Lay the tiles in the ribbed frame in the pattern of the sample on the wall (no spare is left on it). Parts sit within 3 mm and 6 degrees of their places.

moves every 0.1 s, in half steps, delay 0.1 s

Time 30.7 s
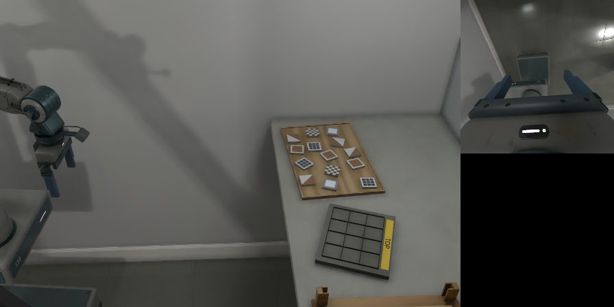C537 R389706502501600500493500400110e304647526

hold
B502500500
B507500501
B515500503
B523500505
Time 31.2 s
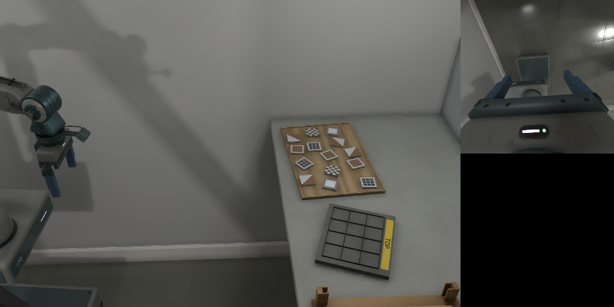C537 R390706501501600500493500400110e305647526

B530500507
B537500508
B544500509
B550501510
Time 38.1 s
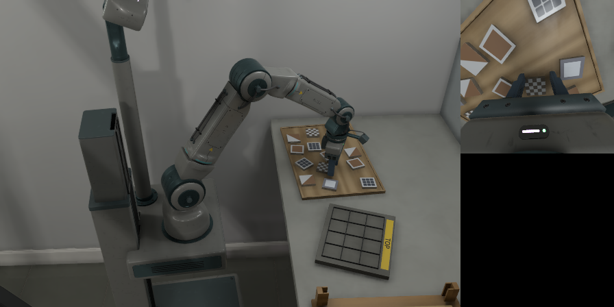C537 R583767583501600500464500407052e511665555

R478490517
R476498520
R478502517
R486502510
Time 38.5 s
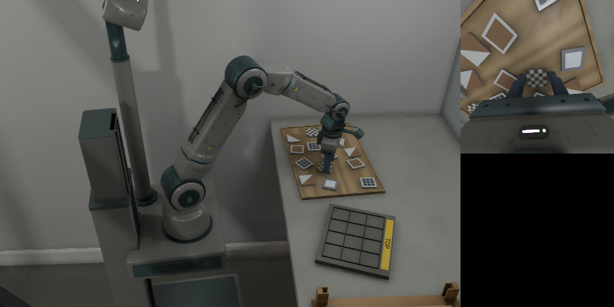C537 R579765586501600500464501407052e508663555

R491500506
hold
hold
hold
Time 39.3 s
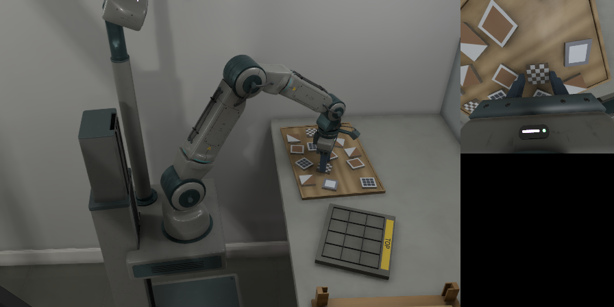C537 R577767588501600500464501407052e508663556

R500512500
R500508500
hold
hold
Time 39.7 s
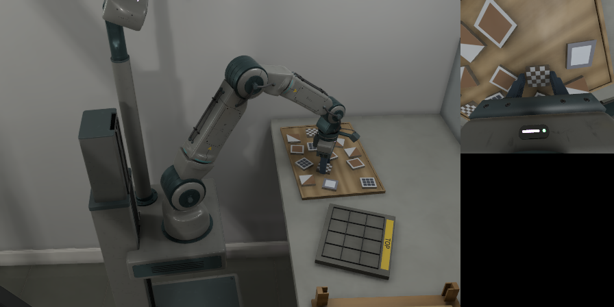C537 R577769588501600500464501407052e509663557

hold
R500500500500500500491
hold
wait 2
R500492500
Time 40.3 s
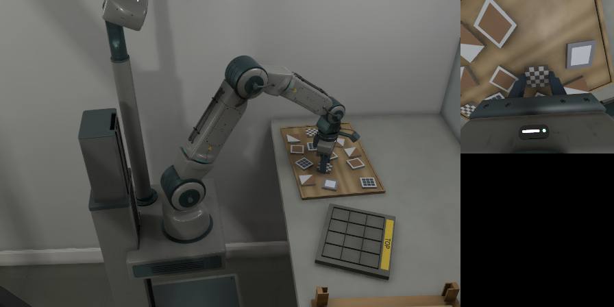C537 R577769588501600500464501407046e509663557

R500480500
R501468494
R504460486
R515460465
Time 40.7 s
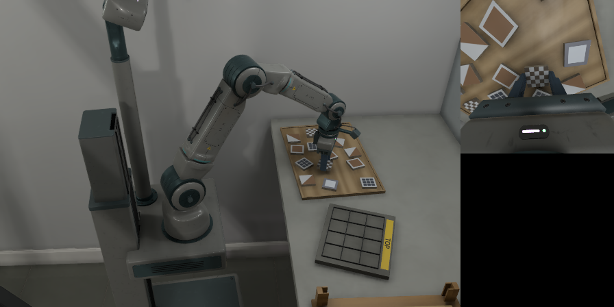C537 R577765587501600500464501407046e508662556

R527466434
R537476406500498500500
R544486388
R547492383500498500500
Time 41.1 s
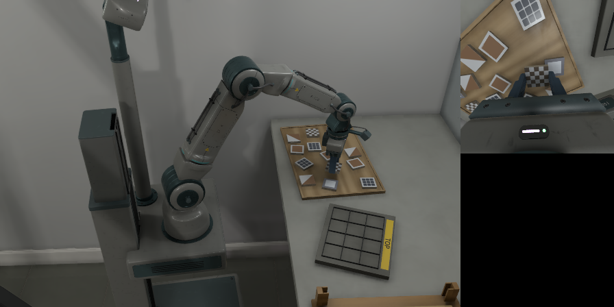C537 R583759573501600500465501406046e507661551

R546498380500498500500
R546502380
R546506380498498499500
R548508381498496499500
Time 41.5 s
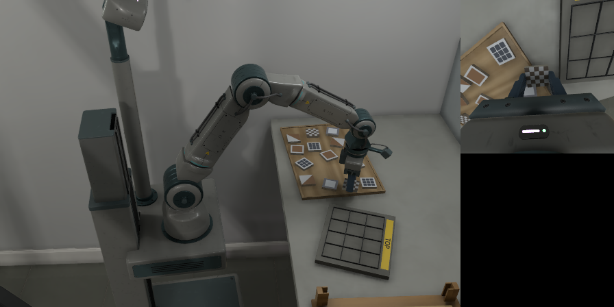C537 R593758549501600501466501406046e512663542

R546512385
R541512396500498500500
R535512413
R525508438
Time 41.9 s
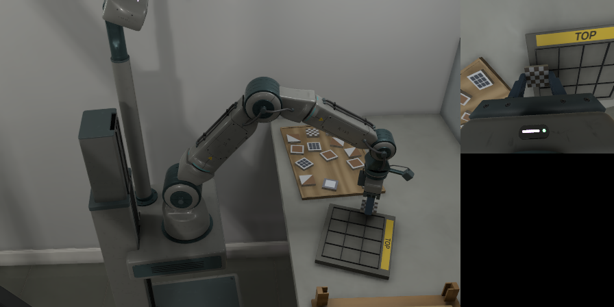C537 R602761527501600500468500405046e520668534

R513504463
R507498485
hold
R500500500
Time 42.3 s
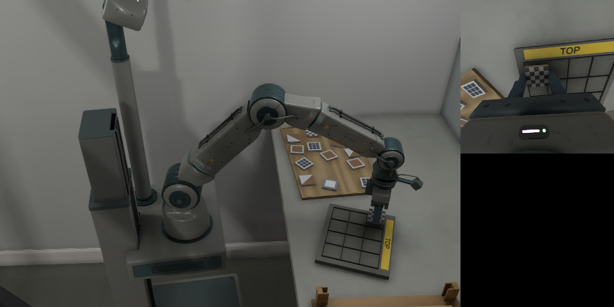C537 R605761520501600500468500405046e523671530

hold
hold
R502510501
R501520503500498500500
R501526503
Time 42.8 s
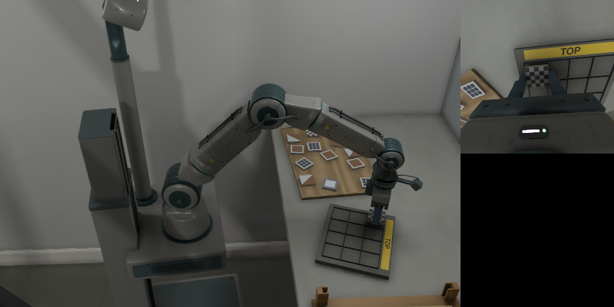C537 R605763520501600500468500405046e523671530

R501522503
R500516500
R500510500
hold
